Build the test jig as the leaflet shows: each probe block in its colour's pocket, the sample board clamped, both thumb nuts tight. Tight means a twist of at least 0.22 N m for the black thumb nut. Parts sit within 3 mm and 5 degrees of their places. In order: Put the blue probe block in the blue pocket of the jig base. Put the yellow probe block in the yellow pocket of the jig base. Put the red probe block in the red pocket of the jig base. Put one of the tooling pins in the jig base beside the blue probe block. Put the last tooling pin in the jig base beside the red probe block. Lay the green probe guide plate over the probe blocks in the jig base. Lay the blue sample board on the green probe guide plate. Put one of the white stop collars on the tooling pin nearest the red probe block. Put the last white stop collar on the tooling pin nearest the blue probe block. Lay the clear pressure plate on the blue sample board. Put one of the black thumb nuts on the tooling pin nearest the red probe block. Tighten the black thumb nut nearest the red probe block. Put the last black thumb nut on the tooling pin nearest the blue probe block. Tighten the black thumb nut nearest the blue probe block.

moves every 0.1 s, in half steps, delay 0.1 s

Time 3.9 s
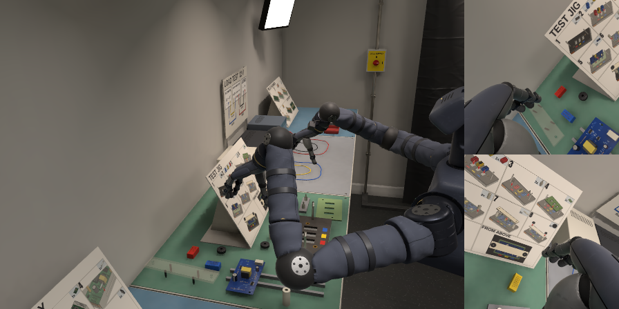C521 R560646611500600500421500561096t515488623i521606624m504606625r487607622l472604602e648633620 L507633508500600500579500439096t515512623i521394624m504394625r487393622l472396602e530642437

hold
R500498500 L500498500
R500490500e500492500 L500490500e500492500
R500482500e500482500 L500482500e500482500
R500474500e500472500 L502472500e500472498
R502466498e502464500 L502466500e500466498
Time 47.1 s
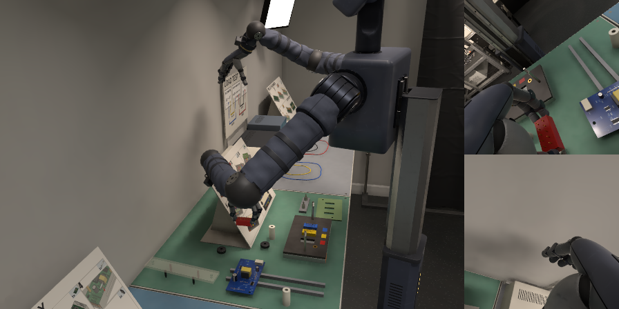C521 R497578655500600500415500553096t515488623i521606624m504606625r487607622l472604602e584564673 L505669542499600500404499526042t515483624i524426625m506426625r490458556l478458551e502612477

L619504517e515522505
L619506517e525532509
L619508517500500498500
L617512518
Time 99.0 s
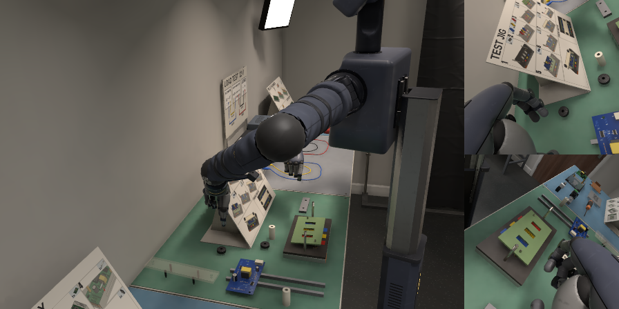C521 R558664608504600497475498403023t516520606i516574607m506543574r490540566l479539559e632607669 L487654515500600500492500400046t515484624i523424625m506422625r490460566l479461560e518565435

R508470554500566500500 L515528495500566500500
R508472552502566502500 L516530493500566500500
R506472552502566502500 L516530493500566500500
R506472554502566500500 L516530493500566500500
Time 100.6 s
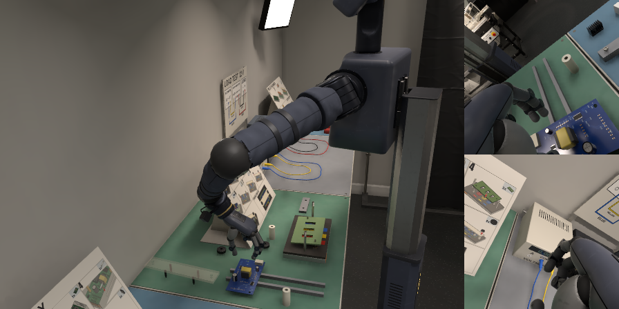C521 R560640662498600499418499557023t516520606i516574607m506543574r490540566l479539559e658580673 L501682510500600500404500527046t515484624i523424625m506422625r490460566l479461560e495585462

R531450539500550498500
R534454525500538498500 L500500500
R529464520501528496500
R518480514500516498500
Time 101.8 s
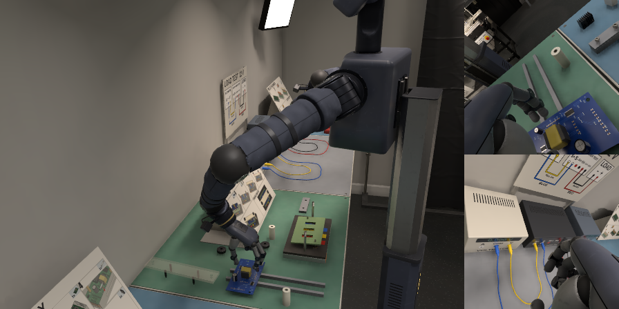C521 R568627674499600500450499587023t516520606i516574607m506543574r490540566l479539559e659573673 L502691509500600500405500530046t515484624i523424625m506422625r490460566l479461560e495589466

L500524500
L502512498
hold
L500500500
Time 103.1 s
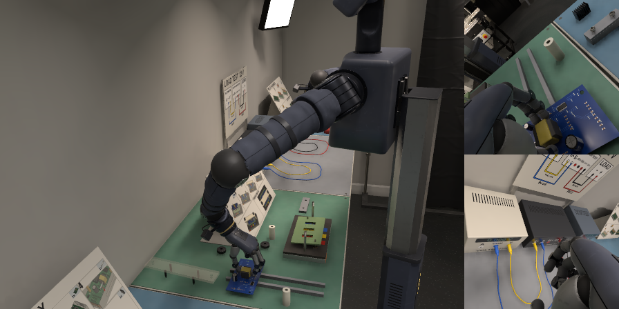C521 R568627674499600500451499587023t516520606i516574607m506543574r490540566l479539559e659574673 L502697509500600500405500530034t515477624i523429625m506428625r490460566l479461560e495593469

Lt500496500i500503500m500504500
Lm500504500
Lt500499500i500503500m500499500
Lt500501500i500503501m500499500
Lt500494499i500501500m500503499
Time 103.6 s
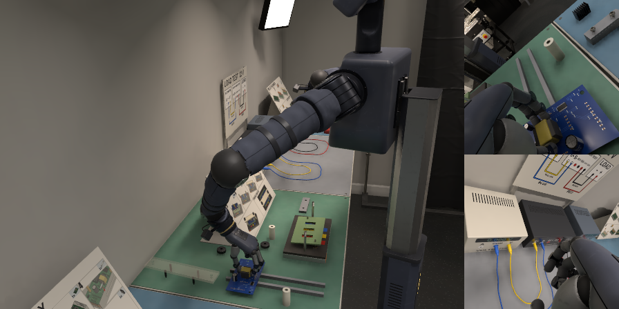C521 R568627674499600500451499587023t516520606i516574607m506543574r490540566l479539559e659574673 L502697509500600500405500530029t515475625i523432625m506431625r490460566l479461560e495593469

Lt501487497i500503499m500507498r500500497l501500498
Lt502481495i499506498m500509497l501500497
Lt501483495r500500497
Li499508498r500500497l501500497
L500492500m499509497r500500497
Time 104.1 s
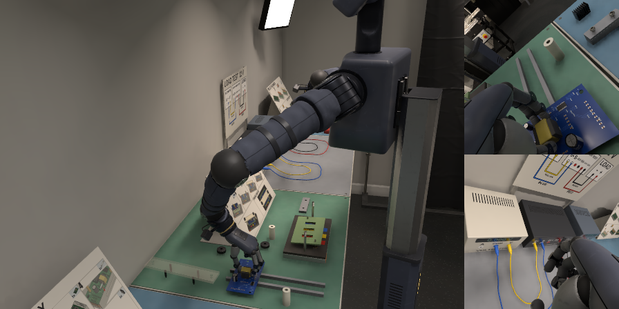C521 R568627674499600500451499587023t516520606i516574607m506543574r490540566l479539559e659574673 L502697509500600500405500530025t515472624i523432625m507432625r490460563l479461557e495593469

L500478500r500500497l500500498
L500460500r500500497l500500498
L500442500e498464479
L500426500r500499498l500499498
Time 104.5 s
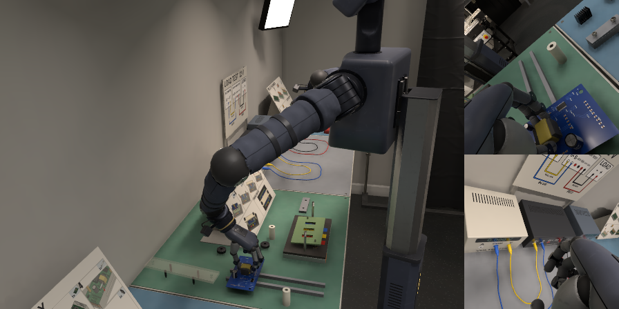C521 R568627674499600500451499587023t516520606i516574607m506543574r490540566l479539559e659574673 L502692509500600500405500530025t515472624i523432625m506432625r490460559l479461554e495590466

L500412500
L516418513
L542440535r499499499l500499499
L565464555
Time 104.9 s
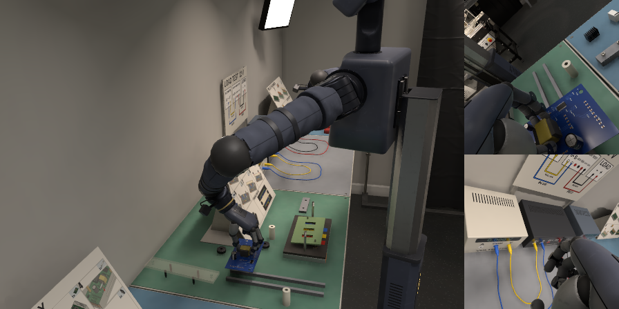C521 R568627674499600500451499587023t516520606i516574607m506543574r490540566l479539559e659574673 L503675510500600501405500530025t515472624i523432625m506432625r491459558l479460552e496582460

L573480567e481512535
L578492570r500499499l500499499
L580496570
L581498568
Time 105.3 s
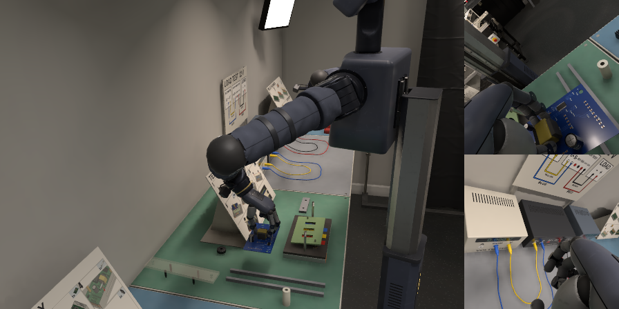C521 R568627674499600500451499587023t516520606i516574607m506543574r490540566l479539559e659574673 L518670523500600500405500530025t515472624i523432625m506432625r490458557l478459551e493584466

L581498568
L581498568e485536577
L581500568e488536583
L578500570
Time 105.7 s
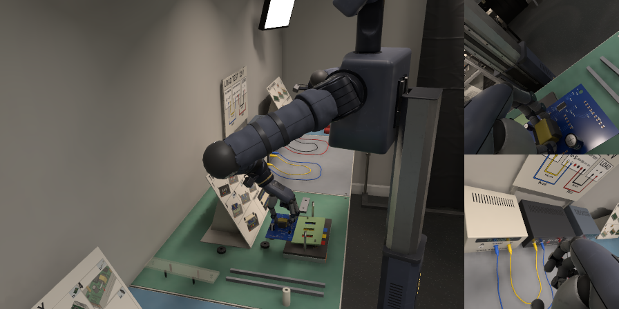C521 R568627673499600500451499587023t516520606i516574607m506543574r490540566l479539559e659574673 L535670538500600500405500530025t515472624i523432625m506432625r490458556l478458551e489592481

L581500568
L579504568
L577508566
L559522552
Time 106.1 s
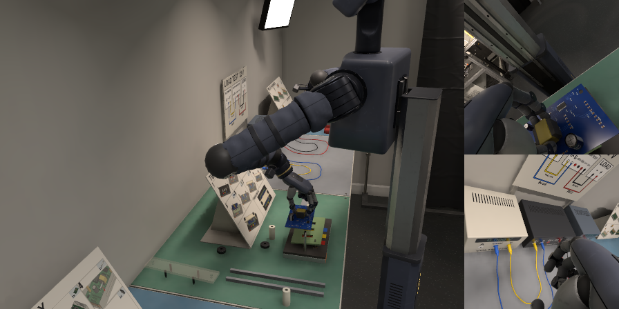C521 R568627674499600500451499587023t516520606i516574607m506543574r490540566l479539559e659574673 L553670553500600500405500530025t515472624i523432625m506432625r490458556l478458551e490601500

L530548526
L507560505
L498554498
L499534496
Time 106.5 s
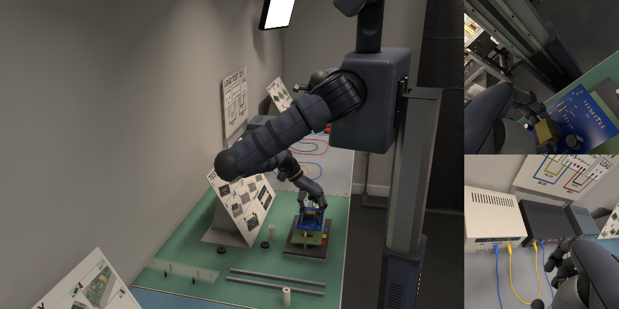C521 R568627674499600500451499587023t516520606i516574607m506543574r490540566l479539559e659574673 L561679560500600500405500530025t515472624i523432625m506432625r490458556l478458551e494609510

L500514498
hold
hold
hold
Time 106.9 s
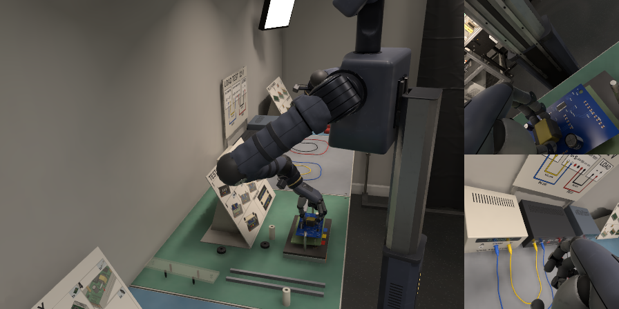C521 R568627674499600500451499587023t516520606i516574607m506543574r490540566l479539559e659574673 L561684559500600500405500530025t515472624i523432625m506432625r490458556l478458551e496611509

L496502499500502500500
L494504499
L494506499502504500500
L496506497e497494504
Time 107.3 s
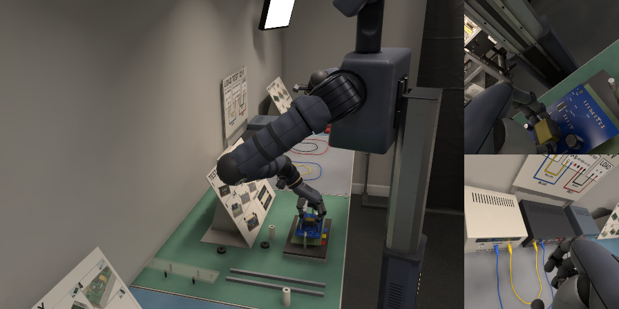C521 R568627674499600500451499587023t516520606i516574607m506543574r490540566l479539559e659574673 L560684559500600500405500531025t515472624i523432625m506432625r490458556l478458551e496611510

L498508498t500485496r500499500
L500510500
L500510500
L500508500
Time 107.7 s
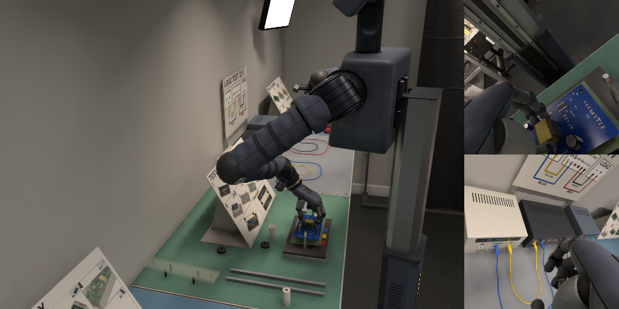C521 R568627674499600500451499587023t516520606i516574607m506543574r490540566l479539559e659574673 L559686559500600501405500532025t515472624i523432625m506432625r490457556l478458551e496611510

L500508500
L500508500
L500506500
hold
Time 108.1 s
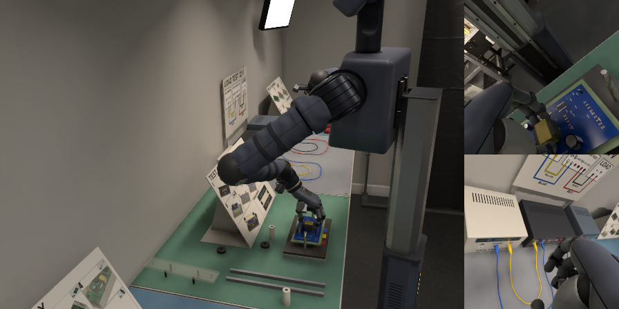C521 R568627674499600500451499587023t516520606i516574607m506543574r490540566l479539559e659574673 L559688559500600501405500532025t515472624i523432625m506432625r490457556l478458551e496612510

hold
Lt500488497i499506498m500506498
Lt500496499i500502499m500502499
Lt500501500i500499500m500499500
Lt500502500i500498500m500498500
Lt500503500i500497500m500497500
Lt500504500i500496500m500496500
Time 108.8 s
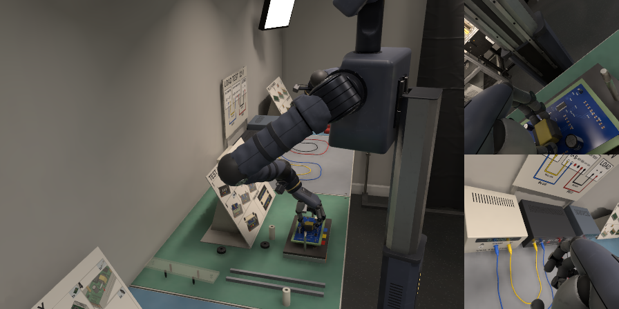C521 R568627674499600500451499587023t516520606i516574607m506543574r490540566l479539559e659574673 L559688559500600501405500532029t515474624i523431625m506431625r490457556l478458551e496612510

Lt500507500i500495500m500495500r500502503l500502504
Lr500501503l500501503
Lr500502506l501502506
Lt500501500
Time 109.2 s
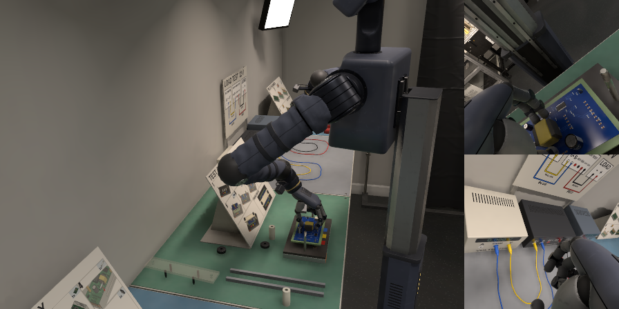C521 R568627674499600500451499587023t516520606i516574607m506543574r490540566l479539559e659574673 L559688559500600501405500532040t515481624i523426625m506426625r490458559l478460554e496612510

Lr500500502l500500503
Lr500500502l500500502
Lr500501503
hold
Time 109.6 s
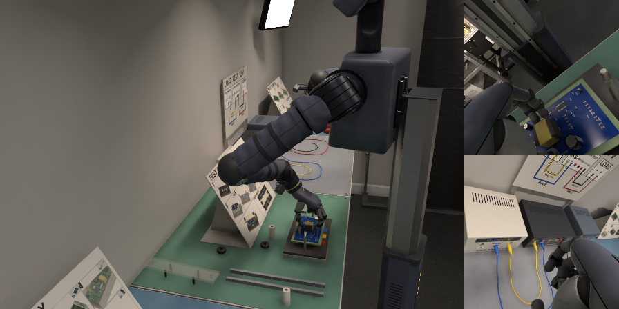C521 R568627674499600500451499587023t516520606i516574607m506543574r490540566l479539559e659574673 L559688559500600501405500532042t515482624i523425625m506425625r490459563l478461558e496612510

Lr500500502l501500501
L500496500t500498500i500502500m500501500
L500476500500498500500t501494499m500502499
L496456501500494500500t500498500m500501500
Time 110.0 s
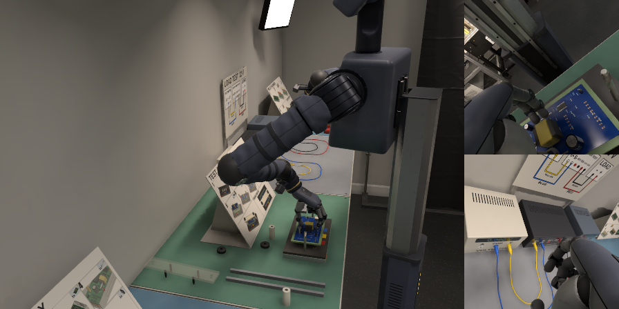C521 R568627674499600500451499587023t516520606i516574607m506543574r490540566l479539559e659574673 L559687559500600501405500532040t515481624i523426625m506426625r490460566l479461559e496611510

L477444504500482500500t500493499i500502500m500503500r500500499
L452444507498468500500t500502501i500500501m500500501r499500500
L420454511498450500500
L399468515500438498500r500500501
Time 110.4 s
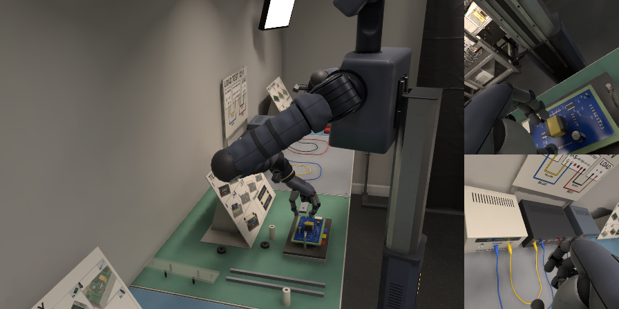C521 R568627674499600500451499587023t516520606i516574607m506543574r490540566l479539559e659574673 L552676561500600500401500515035t515477624i523427625m506427625r490460566l479461559e492606504

L389480517500434500500
L395494517500438500500e497472440
L427526510500448500500
L462554505500462500500
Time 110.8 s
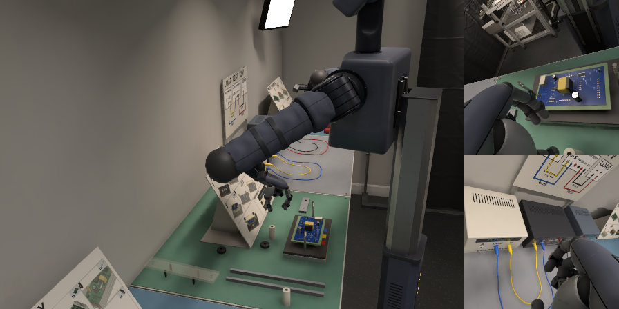C521 R568627673499600500451499587023t516520606i516574607m506543574r490540566l479539559e659574673 L530673564500600501405500468038t515480625i523427626m506427625r490460566l479461560e490599489

L489560502500478500500
L500548502500490502500
L502528500
hold
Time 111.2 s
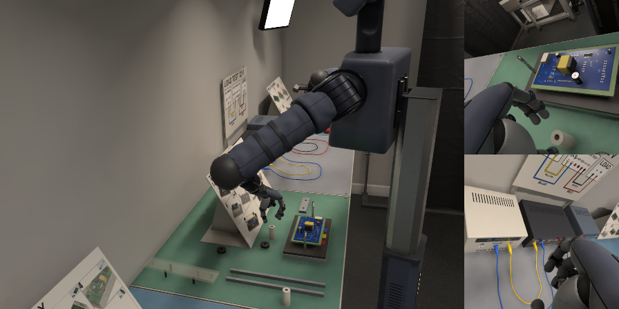C521 R568627674499600500451499587023t516520606i516574607m506543574r490540566l479539559e659574673 L527684565500600500411500454038t515480625i523427626m506427625r490460566l479461560e493603486

hold
hold
L500514498
L500530498
L500540498
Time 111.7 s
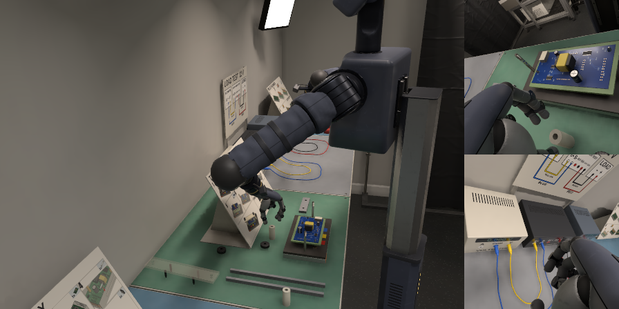C521 R568627674499600500451499587023t516520606i516574607m506543574r490540566l479539559e659574673 L527686565500600500411500455038t515480625i523427626m506427625r490460566l479461560e493604487

L500542500502498500500
L500536500
L500526500500500500500
L500514500
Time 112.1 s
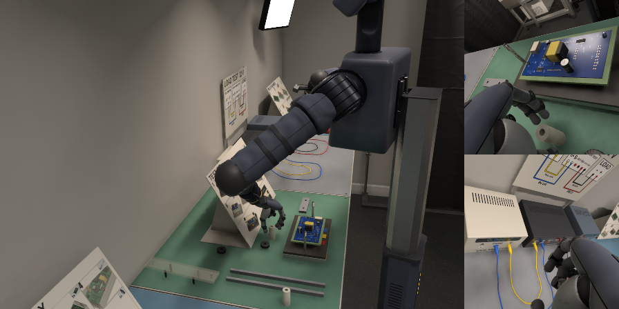C521 R568627674499600500451499587023t516520606i516574607m506543574r490540566l479539559e659574673 L527695565500600500411500454038t515480625i523427626m506427625r490460566l479461560e496609488

hold
hold
hold
Lt500493500i500506500m500505500
hold
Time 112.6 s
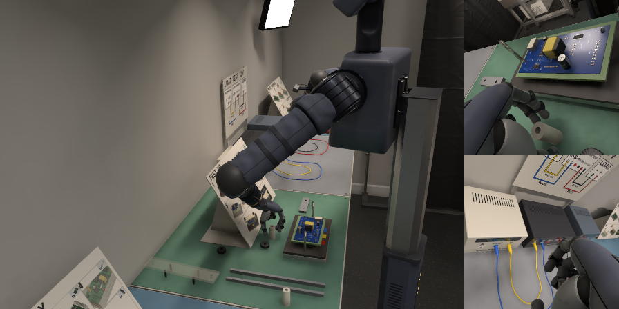C521 R568627674499600500451499587023t516520606i516574607m506543574r490540566l479539559e659574673 L527696565500600500411500454038t515479625i523427626m506427625r490460566l479461560e496609489

Lt500494500i500506500m500505500
Lt500494500i500506500m500505500
Lt500495500i500506500m500505500
Lt500495500i500506500m500505500
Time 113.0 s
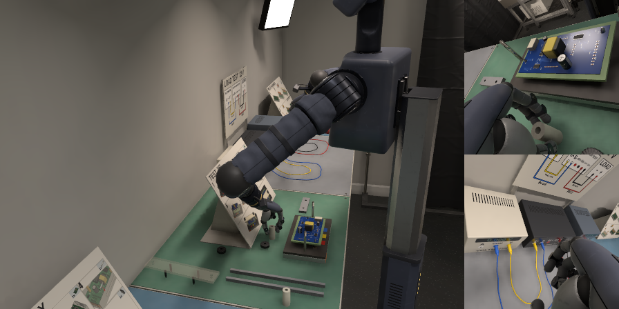C521 R568627674499600500451499587023t516520606i516574607m506543574r490540566l479539559e659574673 L527696565500600500411500454021t515471625i523435626m506434625r490460566l479461560e496609489

Lt500494500i500507500m500505500
Lt500499500i500502500m500505500
Lt500496499i500503499m500501500
Lt500492497i500504498m500502498r500500499l500500499
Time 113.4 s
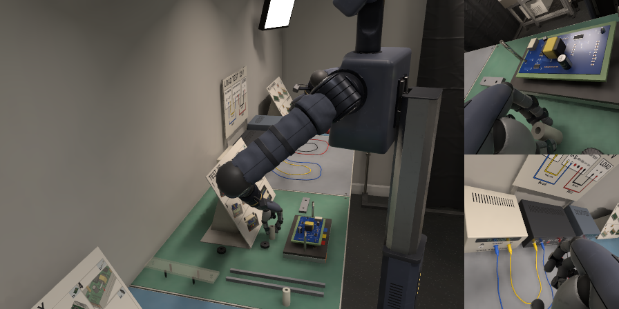C521 R568627674499600500451499587023t516520606i516574607m506543574r490540566l479539559e659574673 L527696565500600500411500454016t515470626i524440626m506438626r490460566l479461560e496609489

L500500500t501487496i499506498m500503498r500500497l500500497
Lt501489497i499505498
Lt501491497r500500497l501500497
L500490500r500500497l501499498
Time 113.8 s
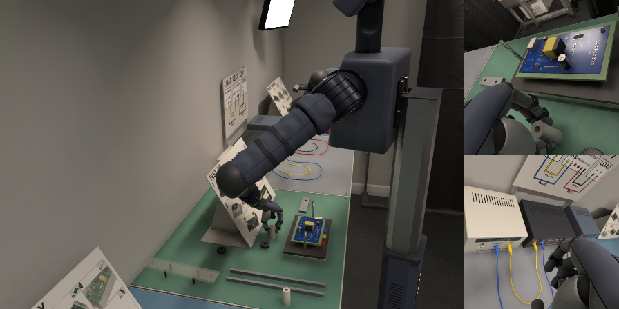C521 R568627674499600500451499587023t516520606i516574607m506543574r490540566l479539559e659574673 L527696565500600500411500454014t515468625i524440626m506438625r490460564l479461557e496609489

L500476500r500500497l501499498e488484498
L500458500500506500500t501491498r500500497l500500498
L503440496500514500500
L514428482500524500500m500504498r500499497l500500498
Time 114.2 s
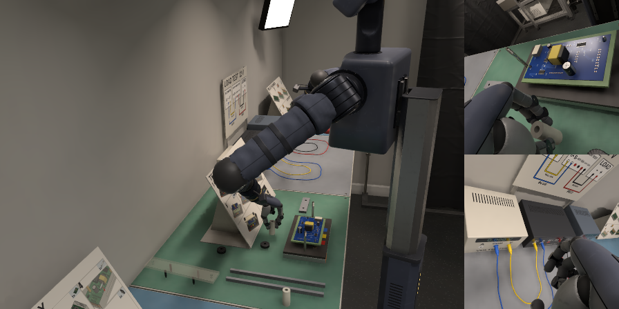C521 R568627674499600500451499587023t516520606i516574607m506543574r490540566l479539559e659574673 L527689565500600500410500457014t515468624i524440625m506438625r490460560l479460554e494606488

L534424460500536500500
L550430438500546500500t502489497i499506498m500505498l500499498
L561438426498554500500t502488496i499507498r499499498
L566446419498556498500t502487496m500505498l500499499e492472486
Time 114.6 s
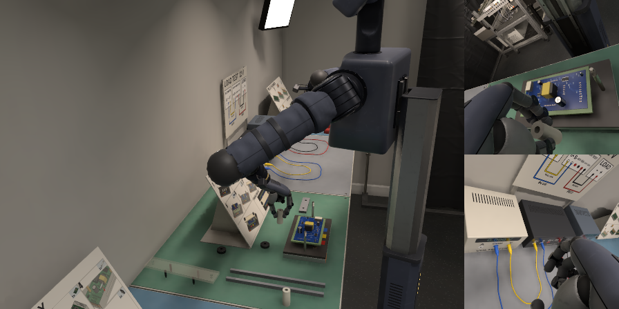C521 R568627674499600500451499587023t516520606i516574607m506543574r490540566l479539559e659574673 L535674555499600501401500484014t515468625i524440625m506438625r490459558l479460552e491599484

L568450419498554498500r500499499l500499499
L563462427498546500500m500506498r500498499
L553478435498536500500
L537502454498526500500
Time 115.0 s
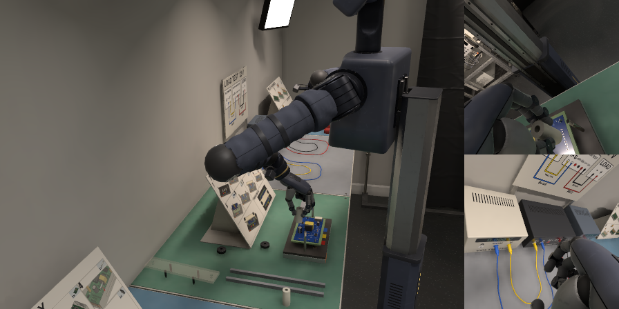C521 R568627674499600500451500587023t516520606i516574607m506543574r490540566l479539559e659574673 L549664539500600501402500521013t515467624i524440626m506438625r490457556l478458551e490594481

L518526479498516500500t502490497m500505498
L505530495t502491497i498506498
L500516502500502498500t502491498m500504498
hold
